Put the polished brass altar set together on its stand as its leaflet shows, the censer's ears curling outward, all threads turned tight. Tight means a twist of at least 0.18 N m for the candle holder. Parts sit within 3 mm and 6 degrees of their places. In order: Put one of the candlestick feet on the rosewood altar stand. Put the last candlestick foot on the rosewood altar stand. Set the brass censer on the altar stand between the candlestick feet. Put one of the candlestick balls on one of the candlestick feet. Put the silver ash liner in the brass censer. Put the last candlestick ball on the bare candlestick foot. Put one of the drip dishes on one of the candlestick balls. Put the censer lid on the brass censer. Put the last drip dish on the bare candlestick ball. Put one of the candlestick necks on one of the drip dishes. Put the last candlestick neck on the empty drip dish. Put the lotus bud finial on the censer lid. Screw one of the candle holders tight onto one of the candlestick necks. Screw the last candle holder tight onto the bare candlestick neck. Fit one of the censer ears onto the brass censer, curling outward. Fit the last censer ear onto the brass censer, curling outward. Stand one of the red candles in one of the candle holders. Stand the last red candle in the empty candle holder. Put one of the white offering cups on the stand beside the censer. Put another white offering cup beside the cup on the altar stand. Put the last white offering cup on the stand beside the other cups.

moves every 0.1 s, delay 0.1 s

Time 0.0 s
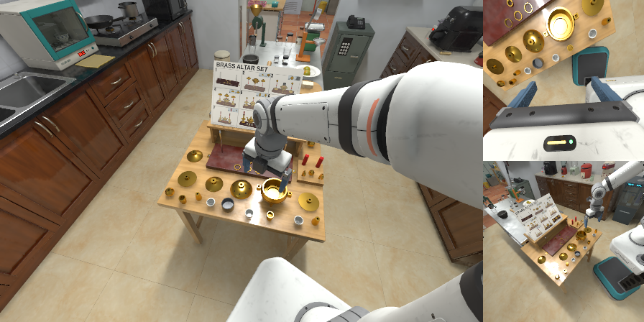C550 R518616328499600500581501442110e547514251 E536550

hold
B500500502
B500500506
B500500513
B500500523
B500500531
R499500500 B500500540
B501500548
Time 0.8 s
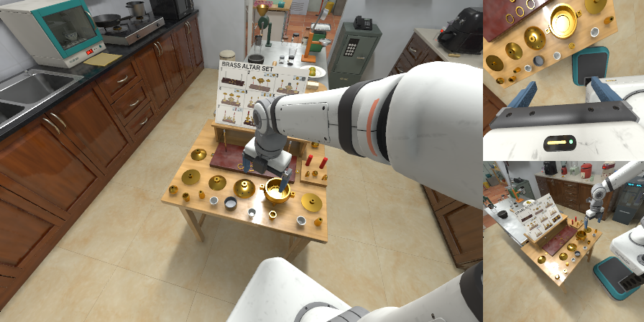C550 R518616328499600500581501442110e547514251 E536550

B501500557
B501500566
R499500499 B501501574
B502501582
B501501588
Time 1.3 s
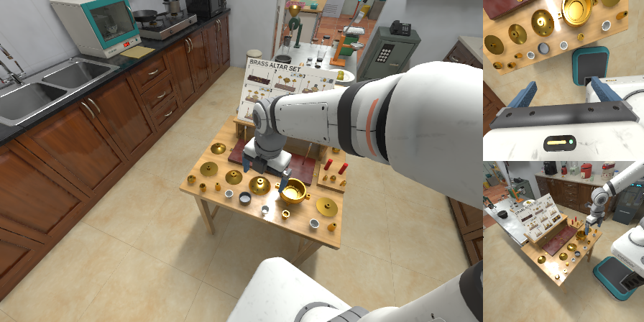C550 R517616328499600500581501442110e547514252 E536550

B501501596
B501502601
R499500500 B501502606
B501501611
B501502615
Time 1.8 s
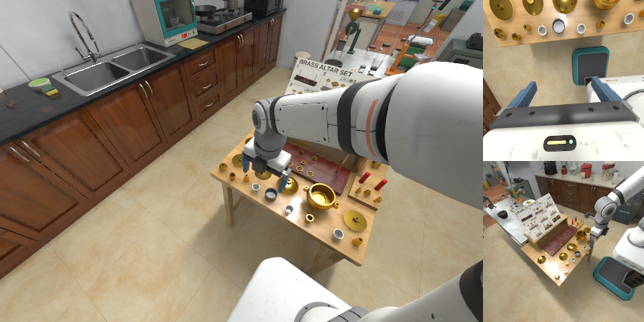C550 R517616328499600500581501442110e547514251 E536550

R500499500500499500500 B501504617
B500502618
B498500621
B504506617
B505505610
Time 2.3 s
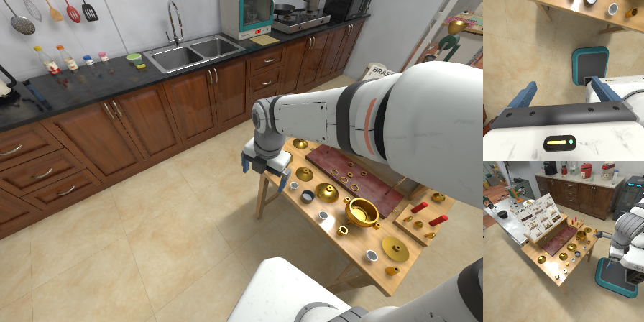C550 R517615329499600501582501442110e547514254 E536550

B498497594
B498498603
B499503602
B495499602
R502498494 B495498603
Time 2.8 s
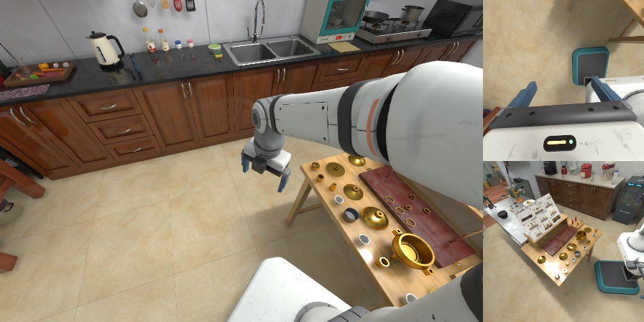C551 R517616328500600500582500442110e548514249 E536550

B500504597
B500502594
B498497586
B501500588
B502501588
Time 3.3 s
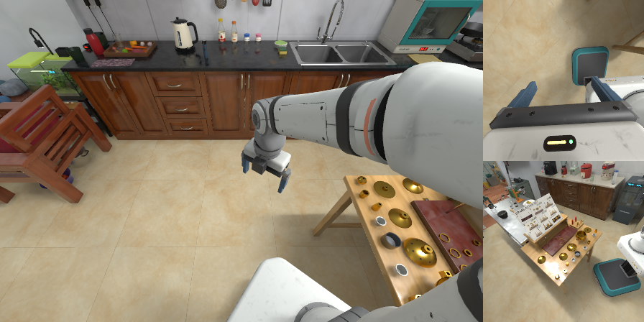C550 R517616329499600500582501442110e547514253 E536550

B499496578
R503496492 B500497577
R501498498 B502500573
B500497566
B499495560
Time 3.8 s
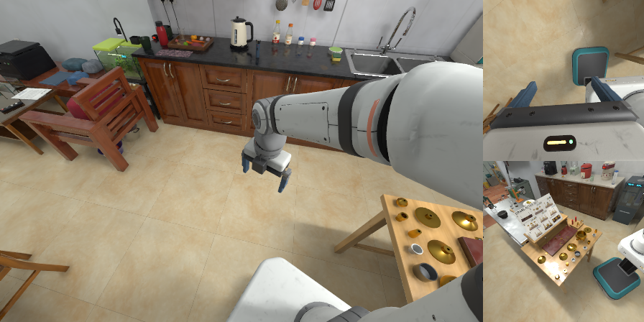C551 R517616328499600500582501442110e547514250 E536550

B500497556
R500503505500501500500 B499497550
B498495541
B499497532
B501497525
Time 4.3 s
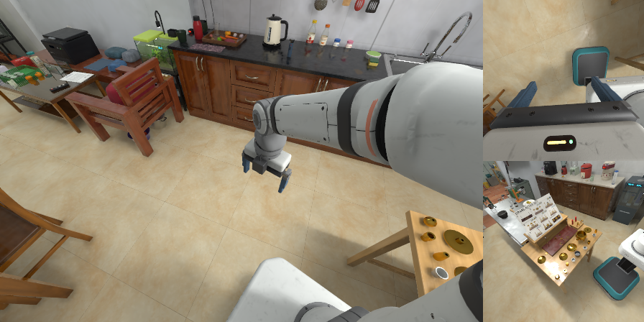C550 R517616328499600501581501442110e547514252 E536550

B501496517
R502499498 B503496511
B509497506
B517497503
R501500502 B525497499
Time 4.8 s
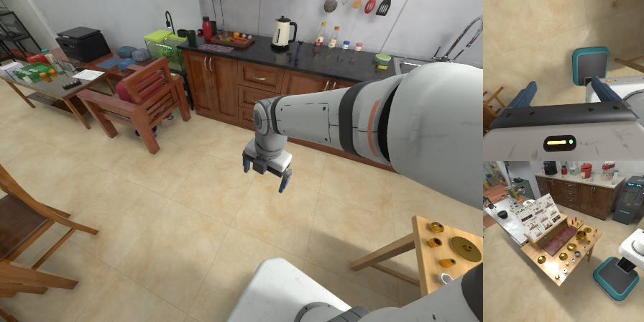C550 R518616328499600501581501442110e548514252 E536550

B532497496
B538497495
B543498493
B548498491
B551498489
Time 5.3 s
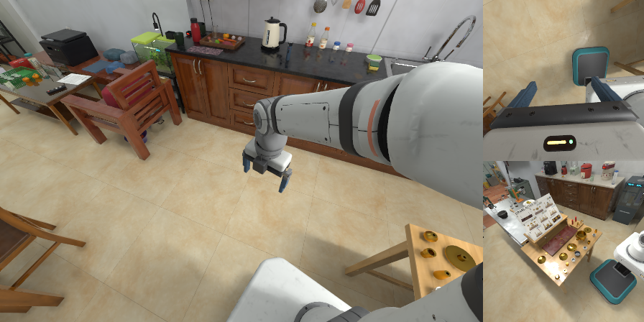C550 R518616328499600501581501442110e547514251 E536550

B553498487
B554498485
B553498485
B550498485
B547498486
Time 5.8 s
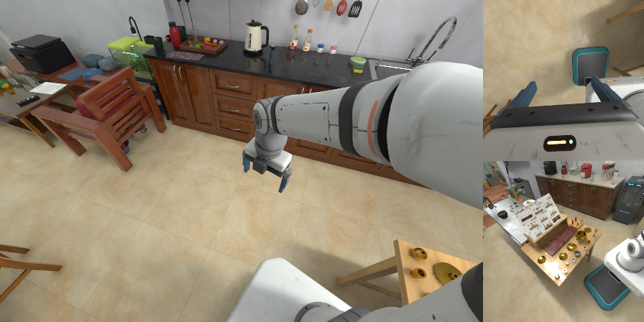C550 R518616328499600501581501442110e547514251 E536550

B542498488
B537498491
B531497494
B524497496
B515497500
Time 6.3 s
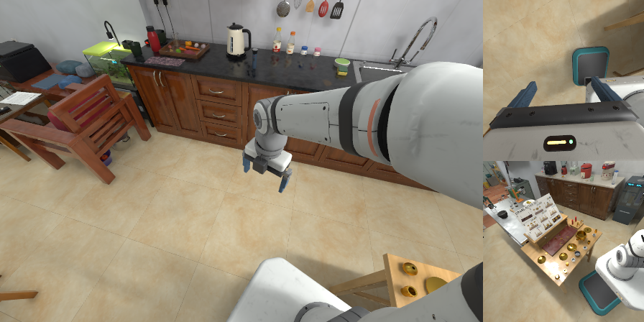C550 R518616328499600500581501442110e547514251 E536550

B508497501
B503497499
B501497492
B500497481
B500497467
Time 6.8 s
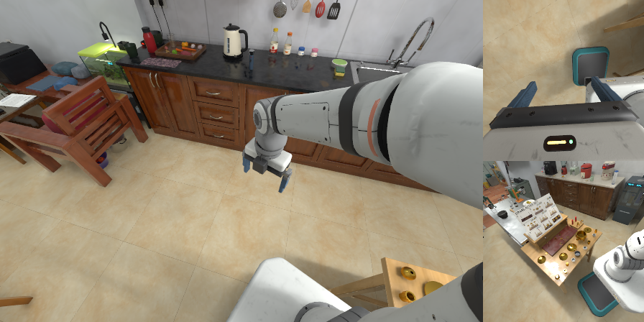C550 R518616328499600501581501442110e547514251 E536550

R501500500 B500497454
B500497443
B500497432
R500500500 B500497421
R501500500 B500497412
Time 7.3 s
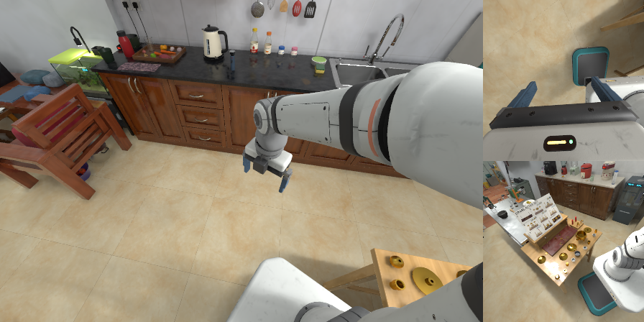C550 R518616328499600501581501442110e547514251 E536550

B499498404
B499498396
R500500500 B499497386
R503500501500501500500 B499497381
B497499378
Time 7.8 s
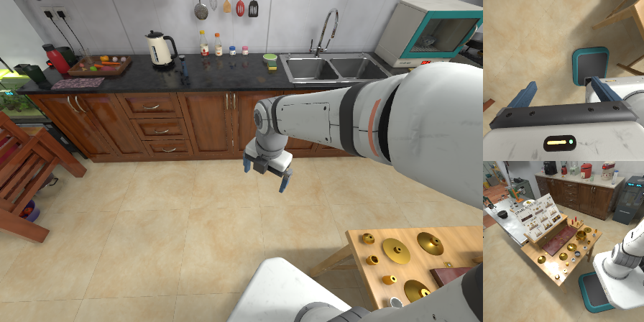C550 R518616328499600501581501442110e548514251 E536550

B498497376
B501494379
B497498381
B496499383
B498493393
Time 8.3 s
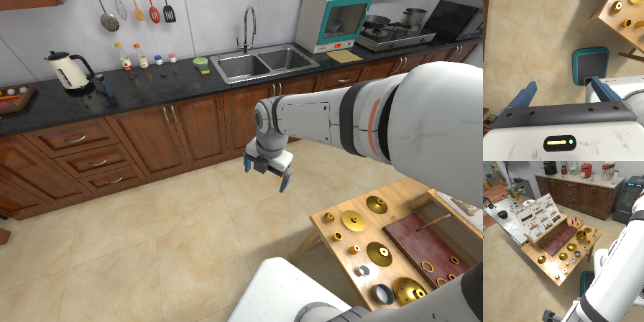C550 R519616329499600500581501441110e550514251 E536550

R508499500 B496494396
B494496396
B498491407
B498490415
B495494424
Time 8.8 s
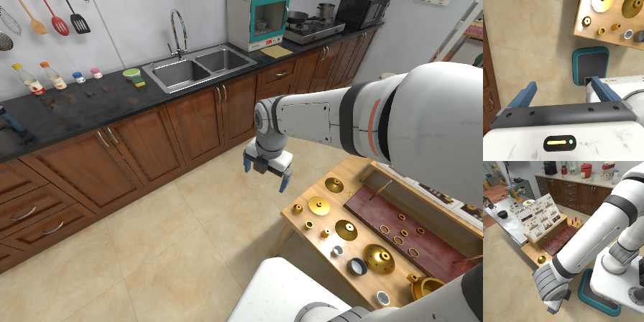C550 R518616328500600501581500441110e548514251 E536550

B496490432
B497488441
R504499500 B496489444
B497489452
R498500500500499500500 B499487464
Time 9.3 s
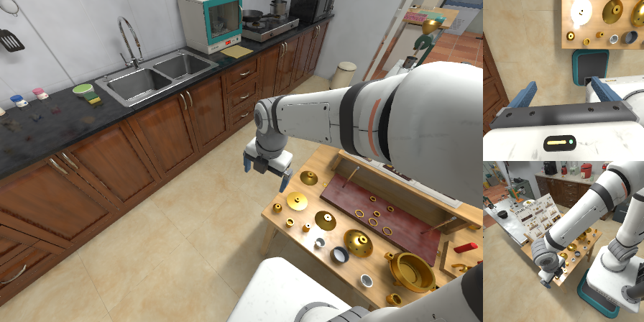C550 R518616328499600501581501441110e547514251 E536550

hold
hold
R496500499
R500500499
hold
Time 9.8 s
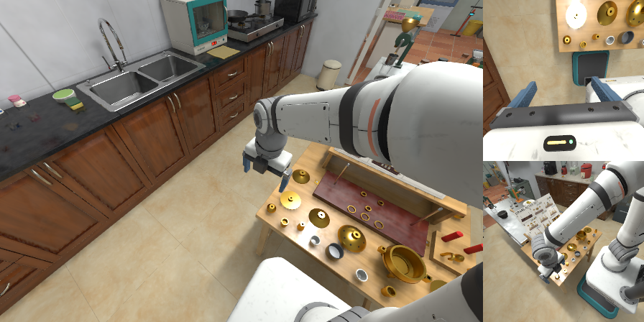C550 R518616328499600501581501442110e548514251 E536550

hold
hold
hold
R500501500 B500500500
R500504500e500504500
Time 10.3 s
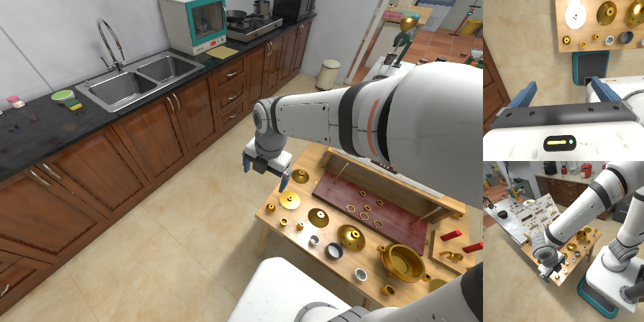C550 R518616328499600501581501442110e547514251 E536550

R500508500e500509500
R500513500e500514500
R500517500e500518500
R500522500e500521500
R500525500e499522502
